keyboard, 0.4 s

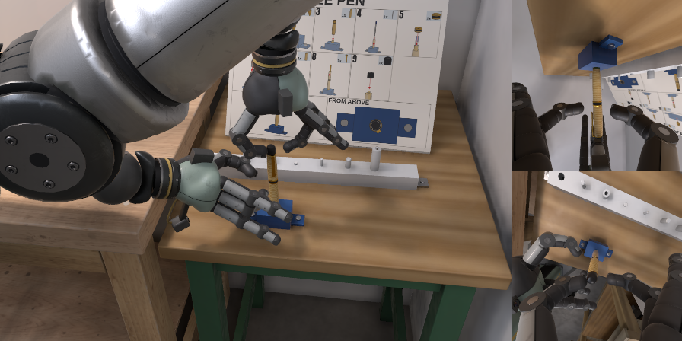R 13 444 618, 0 100 1, 96 0 27, 25, tips 0 -22 129, 23 100 131, 0 20 131, -23 102 130. L -11 496 611, 86 37 35, -34 -9 94, 35, tips 0 27 129, 23 -101 131, 0 -25 131, -23 -101 131. Base. Camera 1405, -2 61 79, 100 4 0

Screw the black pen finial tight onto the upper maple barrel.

R> a2 w3 x1 L> x1
